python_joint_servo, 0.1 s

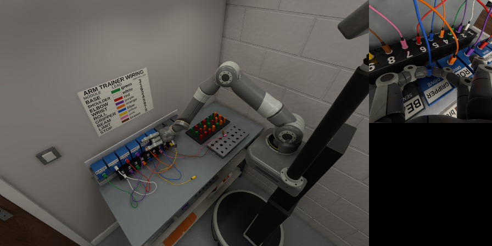R joints -18 52 11 101 -17 -17 -34, 679 375 177, 50 47 -73, -4 85 52, 6, tips 0 -19 156, 30 100 174, 0 11 160, -30 112 166. Torso joints 965. Base. Camera -53 759 1084, 56 -49 -67, -68 -74 -2
arm.servo_j([-0.316, 0.914, 0.195, 1.769, -0.303, -0.304, -0.602])
arm.gripper.move(0.006)
arm.move_thumb(0.000, -0.019, 0.156)
arm.move_index(0.030, 0.100, 0.174)
arm.move_middle(0.000, 0.011, 0.160)
arm.move_ring(-0.030, 0.112, 0.166)
torso.move(0.965)
base.move(0.000, 0.000, 0.000)

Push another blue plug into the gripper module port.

arm.servo_j([-0.304, 0.931, 0.207, 1.729, -0.329, -0.268, -0.606])
arm.gripper.move(0.000)
arm.move_thumb(0.000, -0.002, 0.147)
arm.move_index(0.030, 0.095, 0.176)
arm.move_middle(0.000, -0.017, 0.140)
arm.move_ring(-0.030, 0.105, 0.171)
base.move(0.000, 0.000, -0.001)
